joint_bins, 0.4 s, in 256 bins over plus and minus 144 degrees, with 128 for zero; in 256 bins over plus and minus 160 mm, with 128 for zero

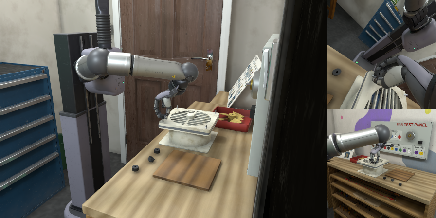R joints 112 46 63 86 -46 -105 -130, 428 -191 120, 0 0 -100, -97 24 0, 16, tips 13 25 104, 20 52 105, 6 54 105, -8 37 47. Torso joints 696. Base. Camera 777 -1035 463, -36 87 -33, 92 38 0

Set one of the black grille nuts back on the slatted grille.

128 128 128 128 128 128 128 0 128 128 128 128 128 128 128 128 128 128 128 128 128 128 128 128
